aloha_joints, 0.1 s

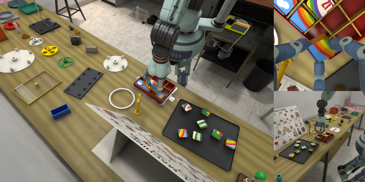R joints 20 22 118 8 31 -101, 374 -145 77, 1 1 -100, 27 96 1, 35, tips 0 -26 146, 22 12 146, -22 13 146. Torso joints 222. Base. Camera 850 -203 609, -63 -3 -78, -10 99 4
[0.353, 0.380, 2.064, 0.134, 0.537, -1.755, 0.25, 0.000, -0.026, 0.146, 0.022, 0.012, 0.146, -0.022, 0.013, 0.146, 0.222, 0.000, 0.000, 0.000]

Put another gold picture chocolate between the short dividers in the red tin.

[0.357, 0.400, 2.074, 0.123, 0.505, -1.930, 0.14, 0.000, -0.020, 0.145, 0.015, 0.008, 0.143, -0.015, 0.008, 0.143, 0.222, 0.000, 0.000, 0.000]
